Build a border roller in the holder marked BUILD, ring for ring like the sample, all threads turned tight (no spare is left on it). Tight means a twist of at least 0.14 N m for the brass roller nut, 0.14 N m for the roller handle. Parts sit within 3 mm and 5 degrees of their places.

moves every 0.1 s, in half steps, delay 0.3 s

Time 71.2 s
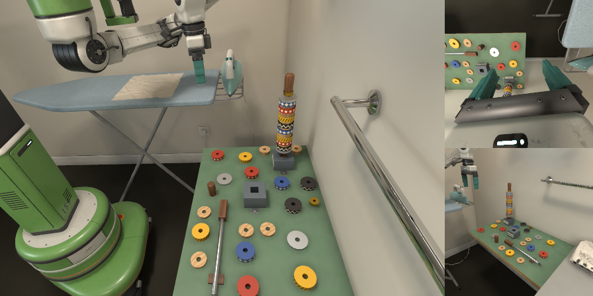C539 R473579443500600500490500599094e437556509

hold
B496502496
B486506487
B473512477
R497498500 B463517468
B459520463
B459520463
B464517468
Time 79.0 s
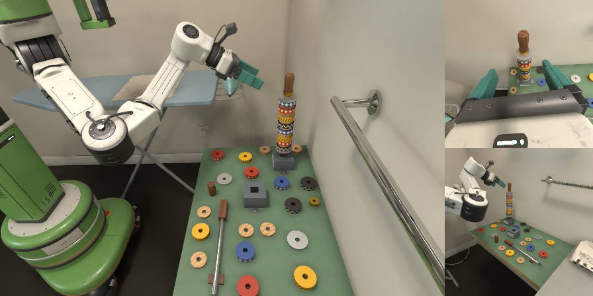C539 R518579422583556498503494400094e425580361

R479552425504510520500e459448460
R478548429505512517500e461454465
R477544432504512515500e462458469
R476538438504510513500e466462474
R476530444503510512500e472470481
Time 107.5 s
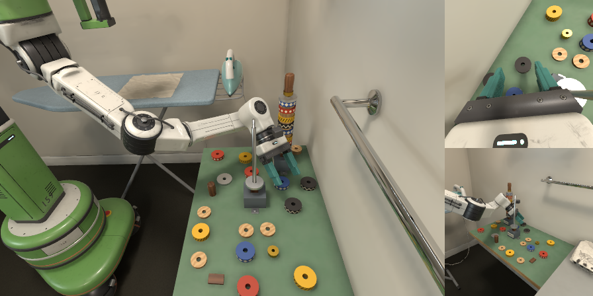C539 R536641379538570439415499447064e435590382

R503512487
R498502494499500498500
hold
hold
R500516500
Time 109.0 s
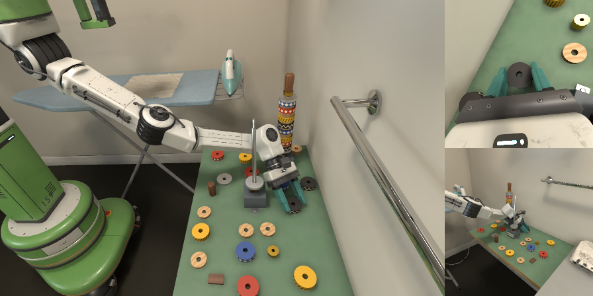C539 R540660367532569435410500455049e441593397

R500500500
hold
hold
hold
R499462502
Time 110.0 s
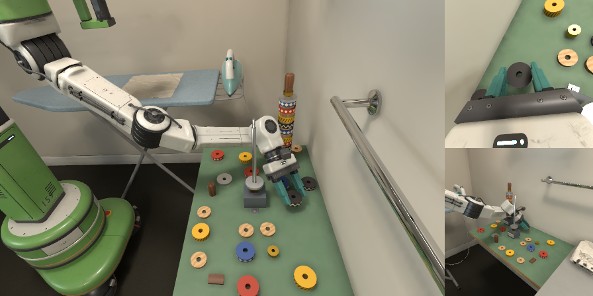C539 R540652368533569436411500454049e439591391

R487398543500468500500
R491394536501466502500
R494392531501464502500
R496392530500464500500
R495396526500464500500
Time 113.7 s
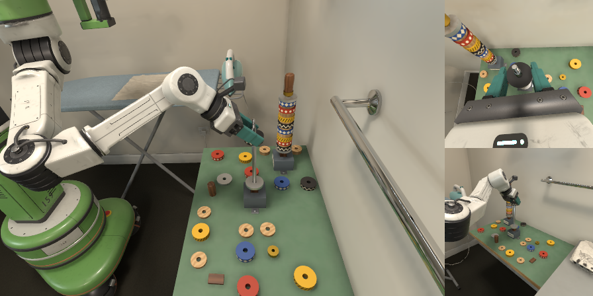C539 R512600380571570508511500401049e394577342

R500602500
R498598501
R498582501
R500560500500500500516
R500532500
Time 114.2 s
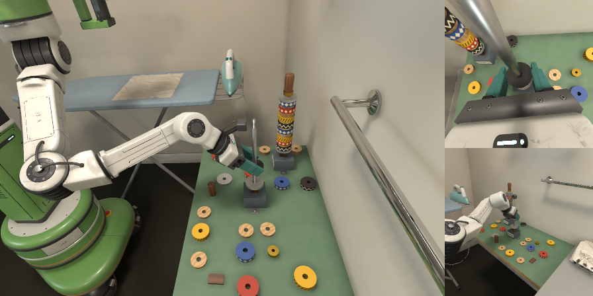C539 R512627380571570508511500401049e390593348

hold
hold
hold
hold
hold
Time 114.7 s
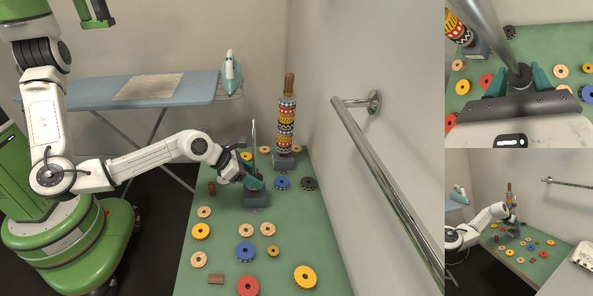C539 R512638380571570508511500401051e388600352

hold
R468496497
R437494489500500500492
R426496473
R436504458500502500500
R471514435500506500500e458496491
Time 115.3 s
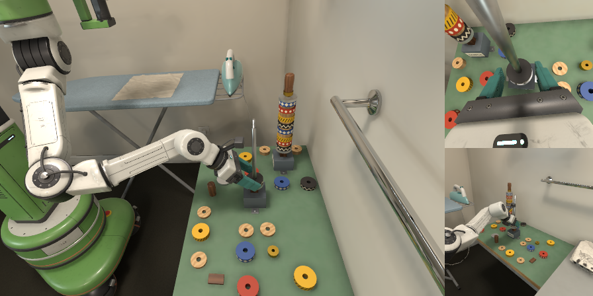C539 R508638379571570508511500401065e386600352

R511522420500506500500e496490493
R536528415500506500500e526480489
R546530420500506500500e543462482
R557536436500506500500e559468489
R565538452500506500500
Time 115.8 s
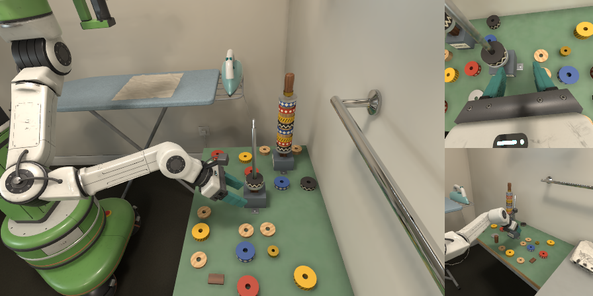C539 R501641364572569506508500400057e373599349

R565538473
R554530487
R530518498498502501500
R511506501
hold
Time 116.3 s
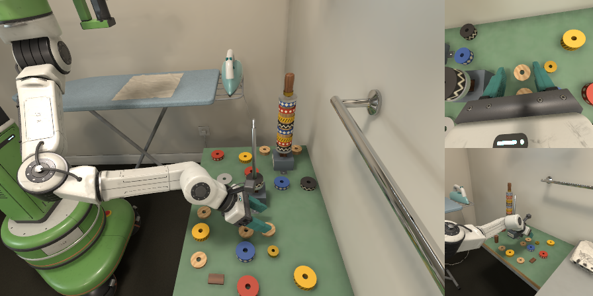C539 R516651351572570503504501400057e388593348

R500500500
hold
R500508500
R500522500e504496501
R498532501e506498500
R498532501e505504505
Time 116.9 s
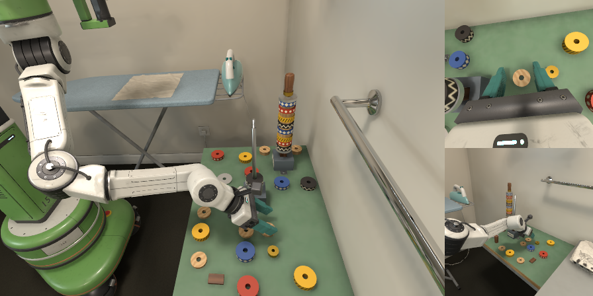C539 R519652351572570502503500400057e393593350

R498526501502500499460
R500512500502500499460
R499504498500500500460
R500500500
R500498500500500500460
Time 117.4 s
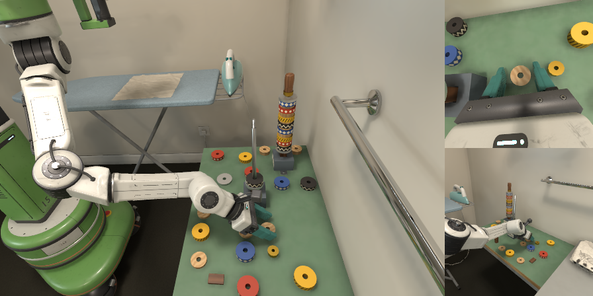C539 R519659351572570502503500400057e394594351

R500498500500500500460
R500498500500500500490
R500500500500500500490
R500500500500500500490
hold
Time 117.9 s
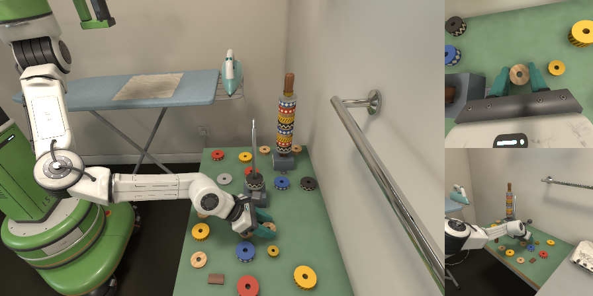C539 R519660350572570502503500400041e394594351

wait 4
R498462501
R499422502
R497398505
R499392511500498500500
R498388513500496500500
R496390516500496500500
R497390518500496500500e491440476
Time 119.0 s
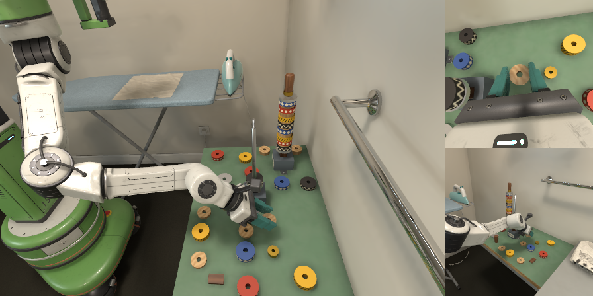C539 R518649351572570502503500400041e393588346

R497390518500496500500
R497390518500496500500
R496390516500496500500
R496390516500496500500
R497390518500496500500
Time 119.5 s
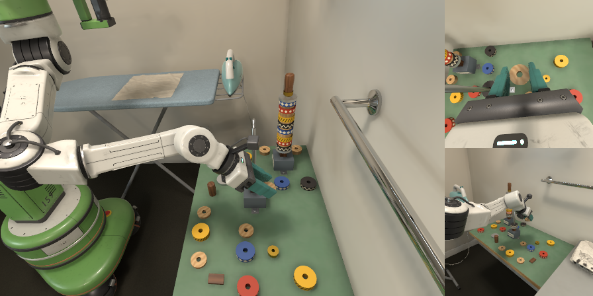C539 R517618355572569504506500400041e391571339

R494392524
R493398533500496500500
R488418551
R486444566502498499500
R484474575502498499500
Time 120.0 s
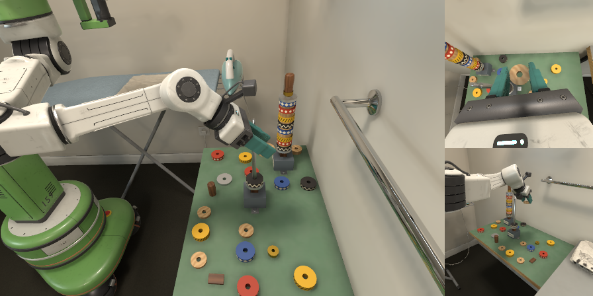C539 R516589360572569506509500400041e391552336

R485496571500498500500
R489516549
R494530524
R498536507
R499534502
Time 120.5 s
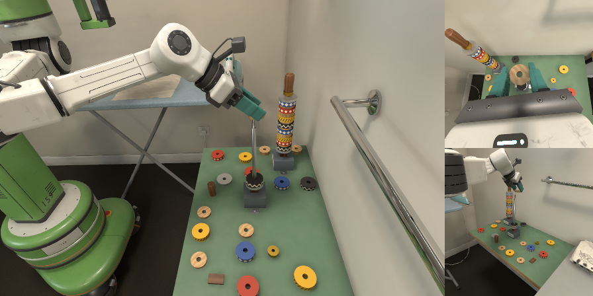C539 R512576376572569508511500401041e393545336

R500520500
R500506500
hold
hold
R500502500
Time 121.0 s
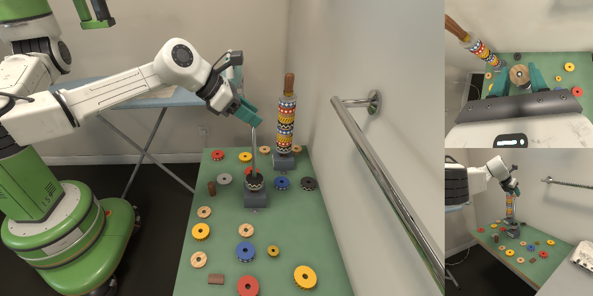C539 R512584380572569508511500401041e393551336

R500506500
R500518500
R500530500
R498544501
R500554500
R499576498
R499594498
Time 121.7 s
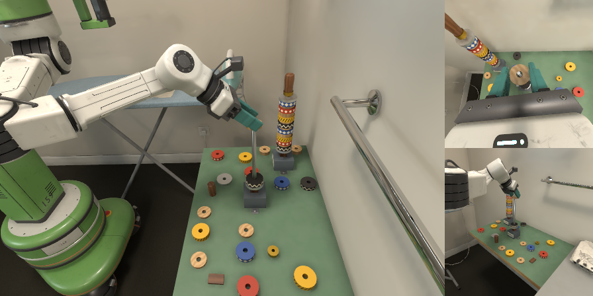C539 R512588380572569508511500401041e393554336

R500604500
R500606500
R498606501
R498602501
R500584500
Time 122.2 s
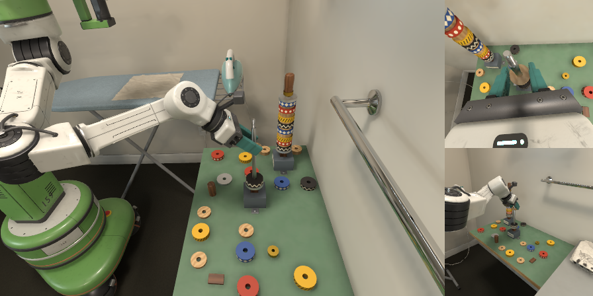C539 R512609379572569508511500401041e392569339

R500562500500500500516
R498534501
hold
hold
R500500500
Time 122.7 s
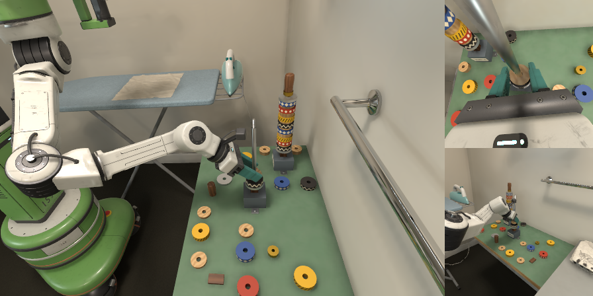C539 R512633380572569508511500401041e390585344

hold
hold
hold
R465496495500500500508
R432494494
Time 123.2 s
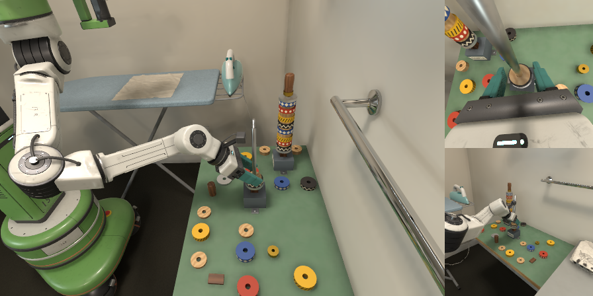C539 R512634380572569508511500401057e390586345

R415498508500496500500
R421510529500492500500
R450526558500488500500
R486542581500484500500e507540523
R517548591500482500500e539542528
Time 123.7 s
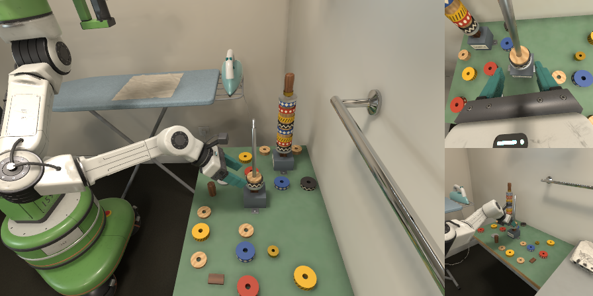C539 R498634380571569509513500401065e380586342

R537548585500480500500e560532529
R556546572500482500500e575518529
R567540560500484500500e582508531
R567532547500486500500e577502530
R556526536500490500500
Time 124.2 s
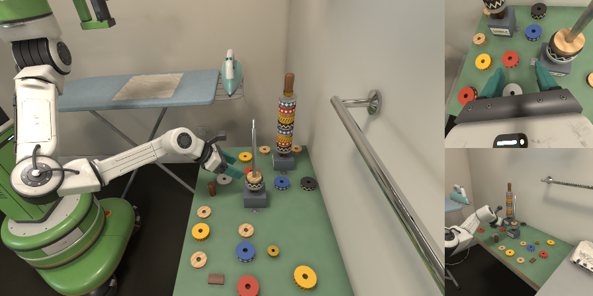C539 R499646401569569520528500404065e382595347

R532514518500494500500
hold
R502498499
hold
hold
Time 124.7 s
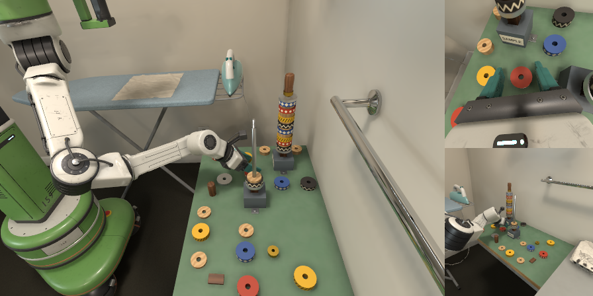C539 R512653410567570526537500407065e400596354

R498514499
R498530499
R500534500
R501526502500500500460
R500516500500500500460
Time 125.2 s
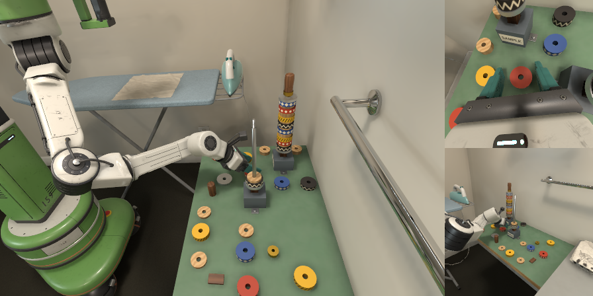C539 R512654410567570526537500407065e400596355

R500508500500500500460
R499502498500500500460
R500500500500500500460
R500500500500500500490
R500500500500500500490
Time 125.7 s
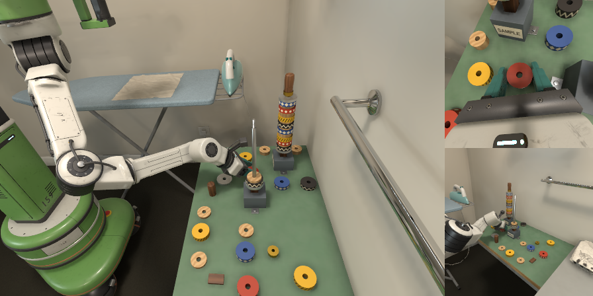C539 R512660410567570526537500407051e400599357

R500500500500500500490
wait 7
R499460498
R499418496500502500500e501464473
R500392492500506500500
R499388490500508500500
R500384485500508500500
R501384483500510500500
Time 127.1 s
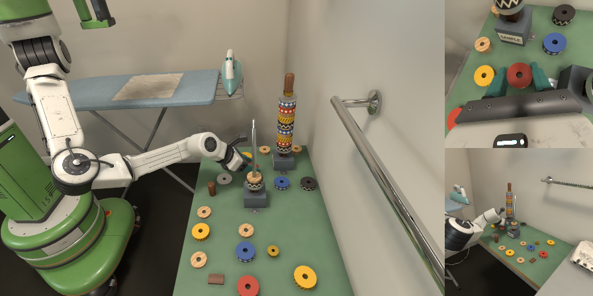C539 R512654410567569526537500407050e400595354

R501384481500510500500
R501384481500510500500e508434477
R499384482502512499500
R499384484500512500500
R501384481500510500500
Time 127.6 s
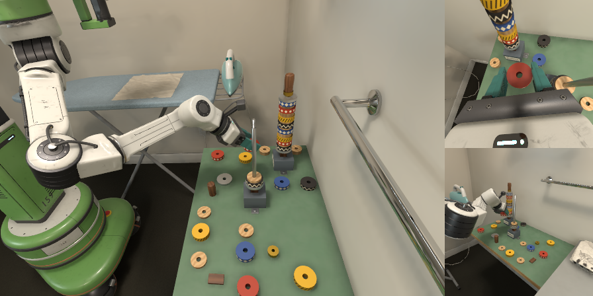C539 R512624406569569521529500404050e402579346

R500386479500510500500
R500394465500512500500
R500404450500510500500
R500430434500508500500
R499460423500506500500
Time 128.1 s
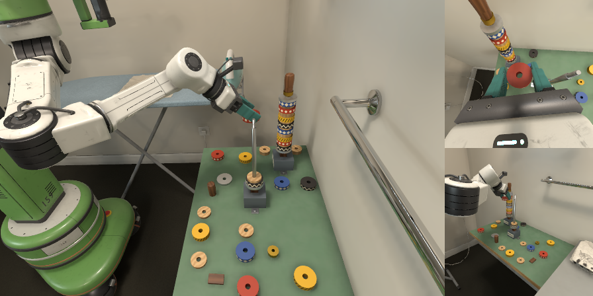C539 R512591401571569513518500402050e403559341

R500492427
R500512442500502500500
R499528467
R499536488
R499538498
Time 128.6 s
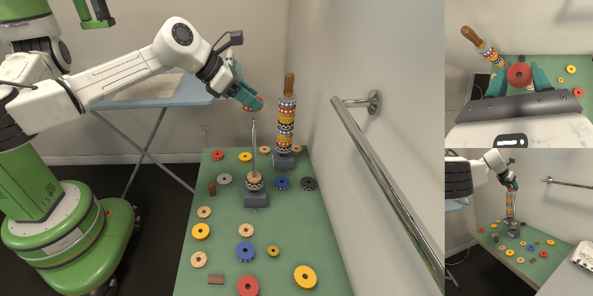C539 R512576386571569509512500401050e396548337

R500534500
R500520500
R500508500
hold
hold
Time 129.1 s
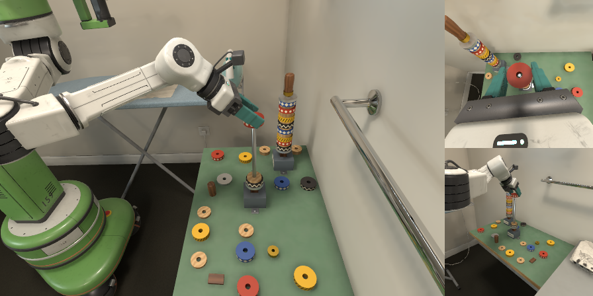C539 R512584380571570508511500401050e394554337

hold
R501502502
R501506502
R501520502
R500536500
R500564500
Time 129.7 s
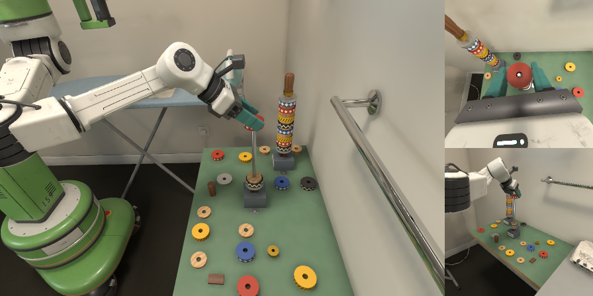C539 R512586380571570508511500401050e394555337

R498588501
R498604501
R500608500
R500612500
R500608500
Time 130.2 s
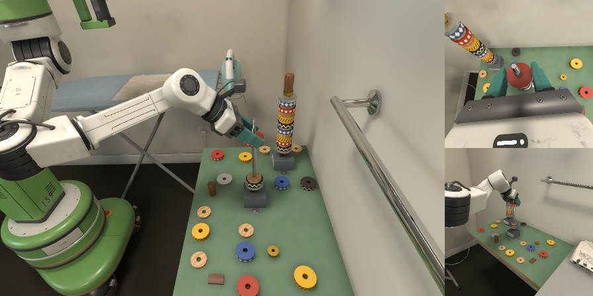C539 R512602380571570508511500401050e393565338

R498592501
R498568501500500500514
R498536501
R500512500
hold
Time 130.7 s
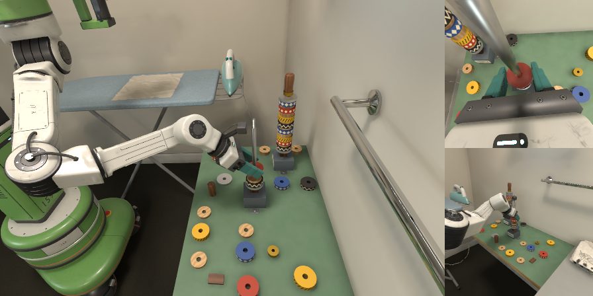C539 R512629380571570508511500401050e391583344

hold
hold
hold
hold
hold
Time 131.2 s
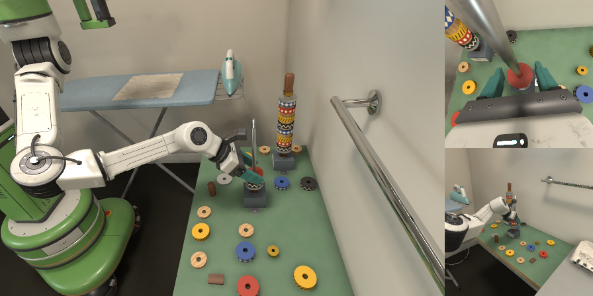C539 R512632380571570508511500401064e391586345

R465496495
R431494491
R412498481e409514486
R409508474500502500500e402514492
R415526458500504500500
R428540445500504500500
R437552439500504500500
